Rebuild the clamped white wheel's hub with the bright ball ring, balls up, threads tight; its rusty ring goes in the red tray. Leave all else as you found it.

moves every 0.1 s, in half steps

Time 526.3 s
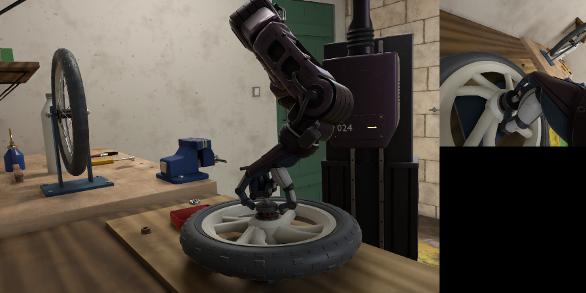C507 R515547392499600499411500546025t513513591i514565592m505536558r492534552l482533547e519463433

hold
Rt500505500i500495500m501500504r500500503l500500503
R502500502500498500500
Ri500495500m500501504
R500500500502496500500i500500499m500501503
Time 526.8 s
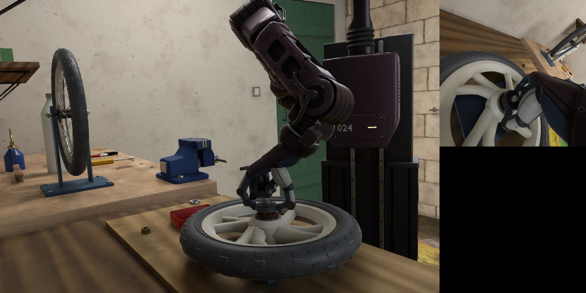C507 R515547392499600499411500545020t513516591i514561592m505536561r492534555l482533550e518463433

R500500500502496500500t500500499i500497499
R502500500500490500500t500503498i501494498m500500499r500500498l500500499
R500500500500456500500t501507498i502491497m500500497l500500498
R500500500500420500500i501492497r500500497
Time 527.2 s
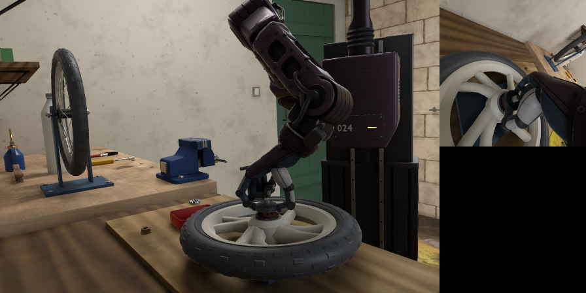C507 R515547392500600500405500531019t514517590i514560591m505537560r492534554l482533549e517462434

R502498500500402500500t501509498i502491497m500500497l501500498e453482541
R502498500500398500500i501491498m500500497r500500498l501501498e428498552
R502500500500396498500r500500498e417512560
R504500499500396498500t500508498m500500497r500500498l500500498e401536571
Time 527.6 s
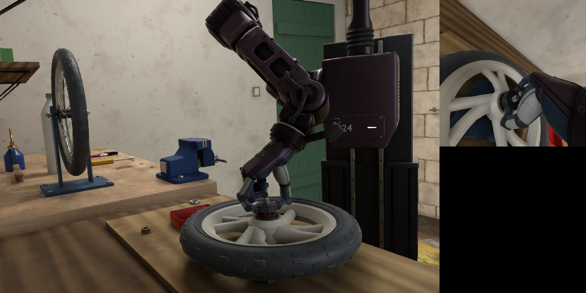C507 R514547392500600500409500459018t514517590i514559592m505537557r492534551l483534546e505461444

R504500499500396500500e391566583
R504500499500398500500i502490496m500500498r499500498l500500498e400578587
R504500499500398500500e420574586
R504500499500398500500m500501498r500501498l500501498
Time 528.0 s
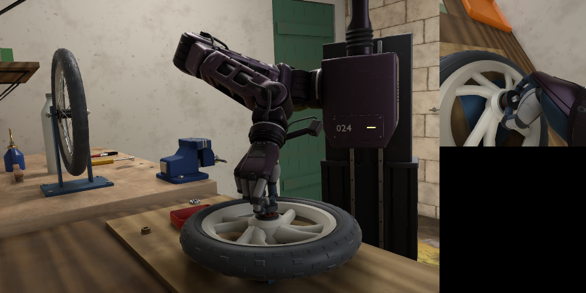C507 R514547392500600501462501407018t514518591i514560592m505537554r492534549l482534544e485474462

R504500501500408498500
R504500501500418498500
R504500501500428498500
R504500499500434500500r499501499l500501500e490522510
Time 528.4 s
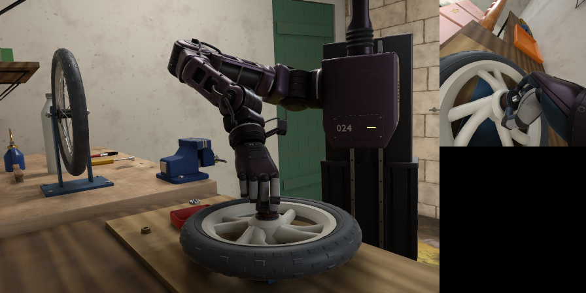C507 R515547392500600501517501401018t513518591i514560591m505538553r492535548l482535543e482475468

R504500499500434500500e481560509
R504500501500432500500e481580508
R504500501500418500500
R504500501500404500500
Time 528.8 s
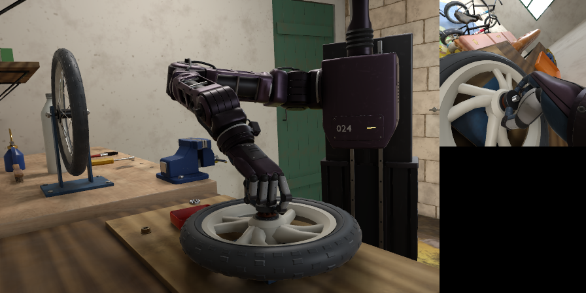C507 R515547392499600500568501427018t513518591i514560591m505538553r491536547l482535543e479488469

R504500501500396500500
R505500503500398500500
R505500503500414500500
R505500503500430500500
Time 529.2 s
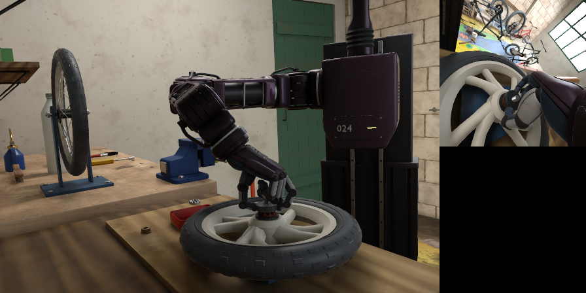C507 R515547392500600500599500489018t514518591i514560591m505538553r491536547l482535543e484496457

R505500503500436500500
R505500503500454502500e536434453
hold
R503498504
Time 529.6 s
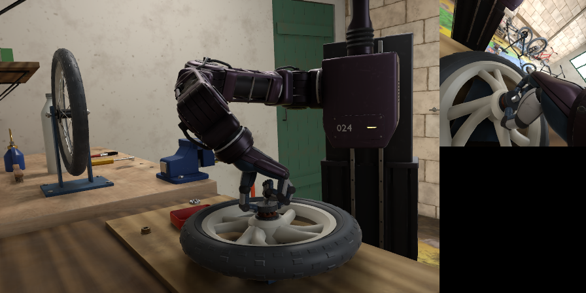C507 R515547392501600500598499521018t514517591i514559591m505538553r491536547l482535543e490489448

hold
Ri501492497
Rt500504499i500496499
Rt500499500i501500500
R502500502500528502500t500497500i500502500e487488521
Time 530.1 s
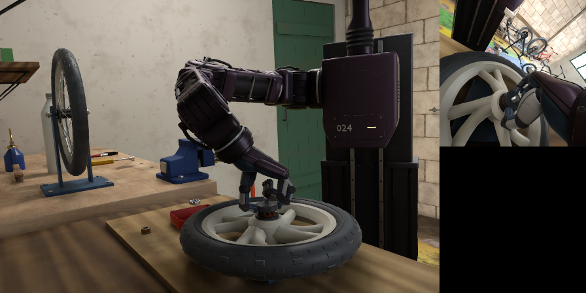C507 R515547392501600500598499521019t514517591i514560592m505538553r491536547l482535543e490489448

R500500502500570502500t500496500i500504500
R498500502500596502500
R498500502498606502500t500498500
R500500500498606502500t500500499i500502500m500499503r500499502l500499501
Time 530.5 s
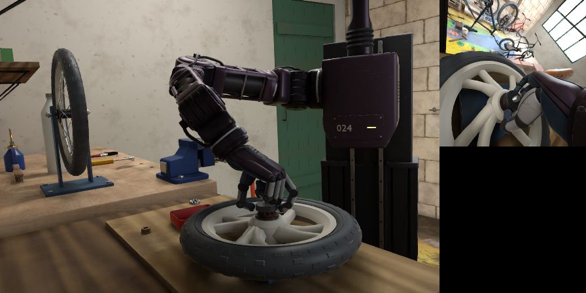C507 R515547392500600501592501462025t513513591i514564592m505538553r491536547l482535543e483485460

R502498500498604500500m500499506r500499503l500498504e485454553
R502496502498588500500i499501500m500498506l500499503
R504496501498562498500r500499505l501498503
R504498501498546500500m500500504l501499502
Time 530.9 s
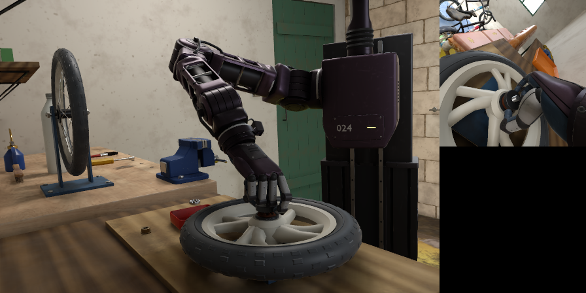C507 R515547392500600500553500415024t513513590i513565592m505536558r491534551l482534546e483473466

R502500502500540500500l501499502e537432481
R503500504500538500500m500501504e530452484
R503502504500540500500m500501504r500500501l500500501e509484496
R505504503500550502500m500501504e482526511
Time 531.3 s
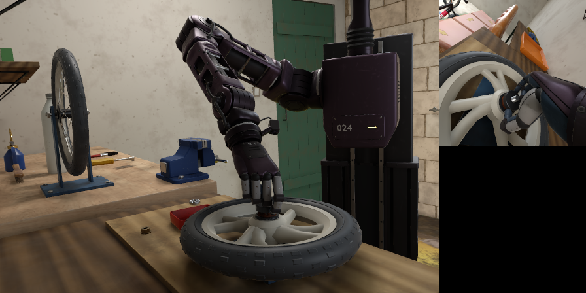C507 R515547392500600500530500405025t513513590i513565592m505536560r491534554l482533548e488463464

R505504503500562502500m500501504e466558516
R502502502498570500500e469572508
R502504502498582502500e485564484
R502504502500596502500
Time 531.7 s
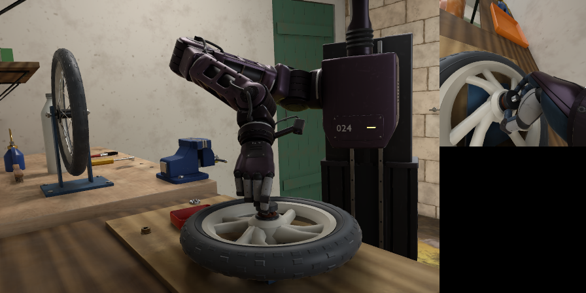C507 R514547392500600501476501403025t513513590i513565592m505537563r491534554l482533549e483475465

R504500499500604502500e531504435
R504498501500604502500e559466420
R504498501500606502500e584436416
R502498502500606502500m500500499e603428418
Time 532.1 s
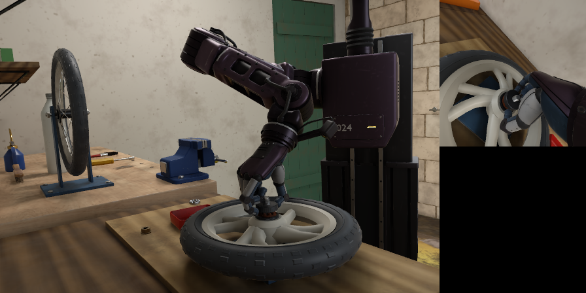C507 R515547392501600501421501438025t513513590i513565592m505537564r491534554l482533549e494470449

R502496502501604504500e601448429
R502496502501604504500e587474441
R502496502500604502500m500500498e578490449
R502496502500598502500m500499498e571496457
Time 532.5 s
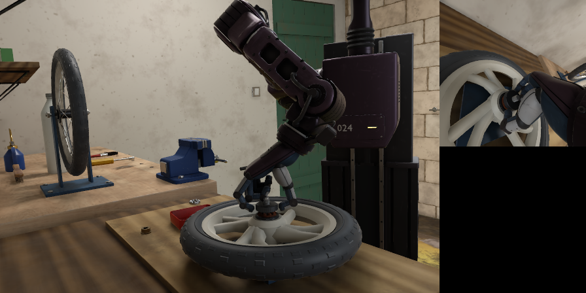C507 R515547392501600500402501520025t513513590i513565592m505537563r491534554l482533549e513463436

R504496499500562502500
R504498499
hold
hold
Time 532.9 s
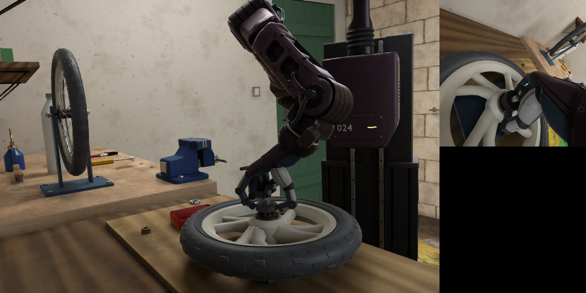C507 R515547392500600500411500546025t513513590i513565592m505537561r491534554l482533549e518464433

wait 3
R500500500
hold
R502500500
hold
hold
Rt500504500i500495500m500500501r500500501l500500501
R502500500500498500500
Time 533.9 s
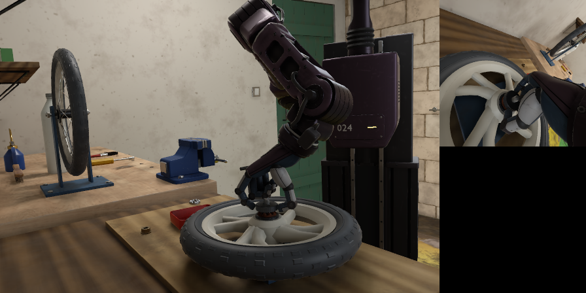C507 R515547392500600500411500546024t513514590i513564592m505536561r491534554l482533549e518464433

R502500500500496500500i501495500
Rt500499500i500499499
R502500500500498500500t500502499i501496498m500500499r500500499l501500499
R502500500500490500500t500504499i501495498m500500497r500500497l501500498e506492501
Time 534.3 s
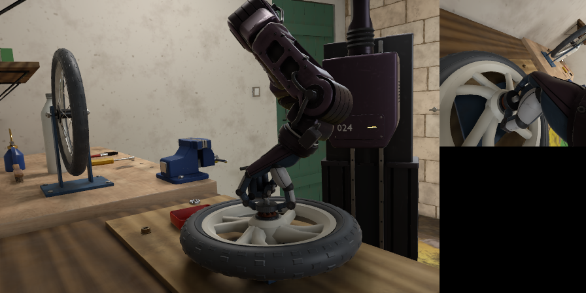C507 R515547392500600500410500544021t513515590i514561591m505536561r491534555l482533550e518464433

R502500500500456500500
R500498500500418500500t500504499i500495498m500500497l501500498
R500498500500400500500t500505499i501494498r500500498l501500498e449484542
R500498498500398500500t500506499i501493498m500500497r500500498e426502550
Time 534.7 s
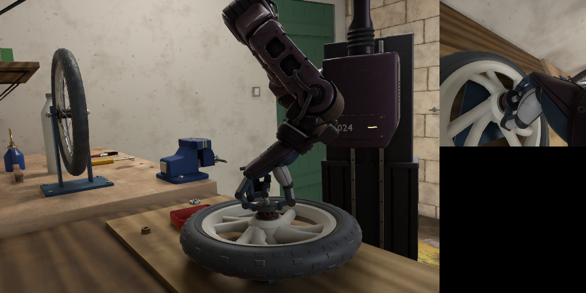C507 R515547392500600500400500495019t514517590i514560591m505537558r491534552l483533547e513459439

R500500498500398500500r500500498l500500498e417514558
R502500500500396500500t500508498i501491498m500500498r500500498l500500498e401538571
R504500499500396500500m500500498r500500498e391566583
R502500500500398500500m500500498r500501498l500501499e398578590
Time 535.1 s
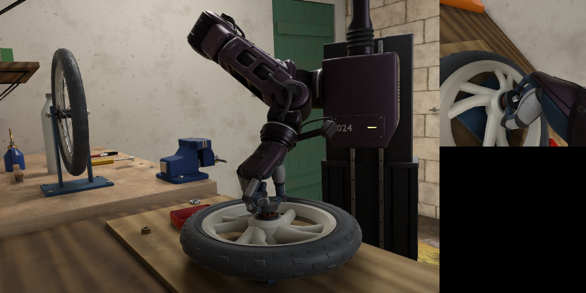C507 R515547392500600501431500428018t514518590i514560592m505537555r492534550l482533545e493467453

R502500500500398500500e418572588
R502500500500400500500i502490497m500501498r500501498l500501499
R502500500500408498500
R504500499500418498500
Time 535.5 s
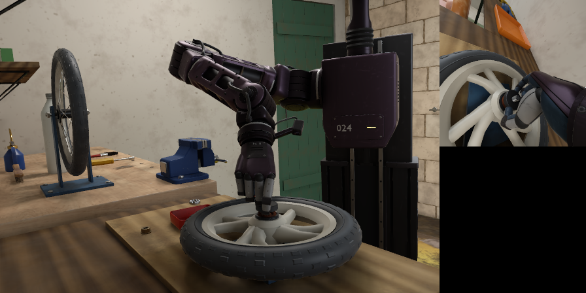C507 R514547392499600501496501400018t514518590i514560592m505538553r492535548l482534544e482476467

R502500500500428498500
R502500500500432500500e490522510
R504500499500434500500e480562512
R504500499500432500500e479584510
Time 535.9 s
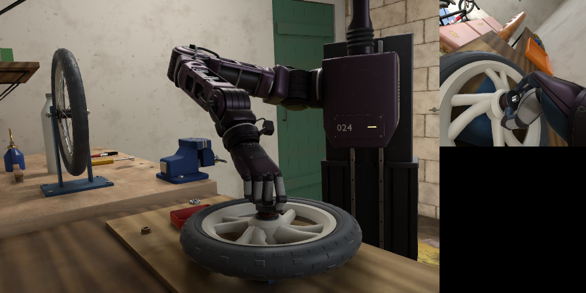C507 R515547392500600501545501411018t514518591i514560592m505538553r492535547l482534543e480480469

R502500502500420500500
R502500502500404500500
R504500501500396500500
R504500501500396498500
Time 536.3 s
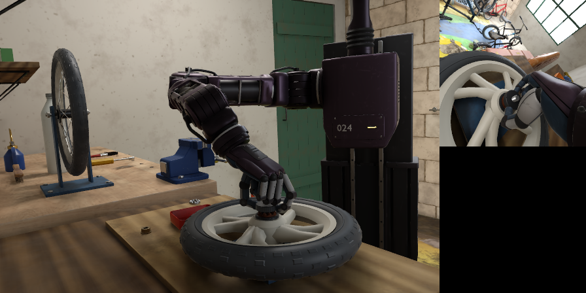C507 R515547392500600500590501457018t514518591i514560592m505538553r492535547l482534543e480494463

R504500501500412500500
R505500503500432500500
R505500503500438502500
R502500502500454502500e536432455
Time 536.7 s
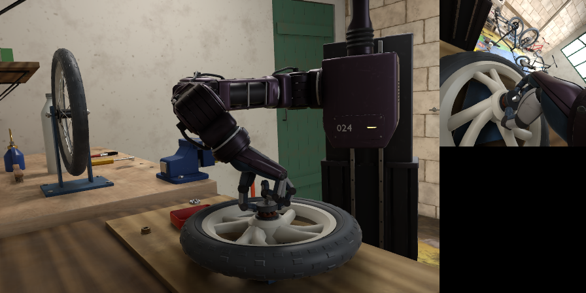C507 R515547392501600500600499505018t514518590i514560592m505538553r492535547l482534543e487495451

R502498502498478502500
Rt500505499i501493498r500501499l500501499
Rt500504499i501494498
R502500502500500502500t500505498i501493497
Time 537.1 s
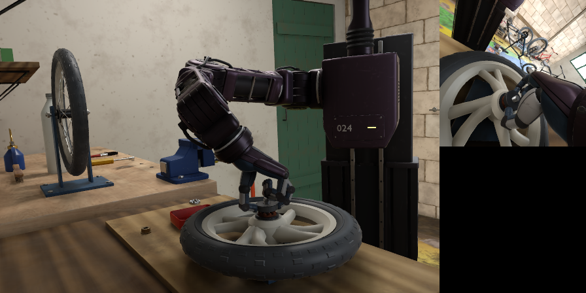C507 R515547392501600500598499521019t514518591i514560592m505538553r492535547l482535543e490489448

Rt500503499i500496499
R502500502500502502500t500500499i500499500r500499500l500499501
R502500502500526500500t500498500i500502500e487492519
R502500502500564500500t499496500i500504500
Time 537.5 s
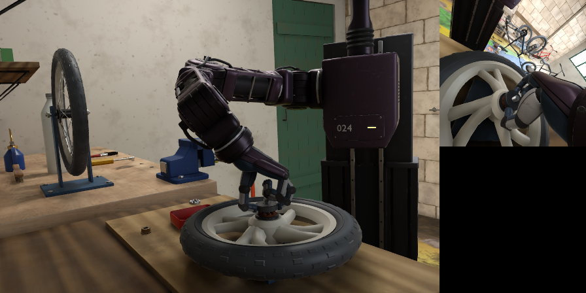C507 R515547392500600500599500514020t514516590i514561592m505538553r492535547l482534543e489488449

R500500502500594500500t499496500i500504500
R500498502500602500500
R502496500498604500500t500499500m500499503r500500501l501500501
R502496500498602500500m500499506r500499505l501499503e487454549
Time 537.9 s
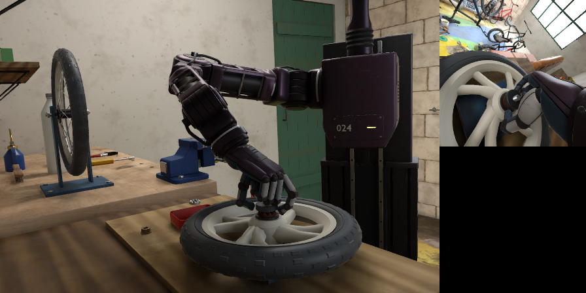C507 R515547392499600501584501446026t513513591i514565592m505537553r492534547l482534543e482483463

R504498499498588500500i499500499m500498506r500499504
R504498499498564498500t500501500m500500505l500499505
R504498499498546498500r500500502
R502500502500540500500m500500503e536434483
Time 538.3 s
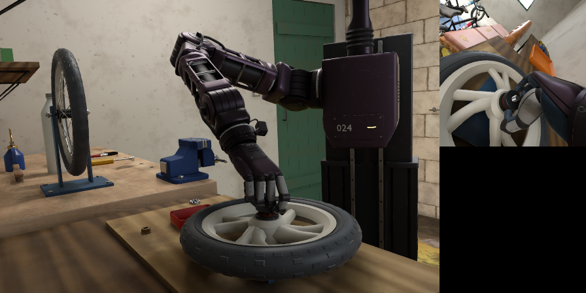C507 R515547392500600500547500412025t513513591i513565591m505536559r492533552l482532548e484470466

R502500502502538502500m500501504r500500502e532450484
R505500503502538502500r500500502e513480494
R505502503502548500500m500501503e483522509
R504502501500558500500m500500503e468556514
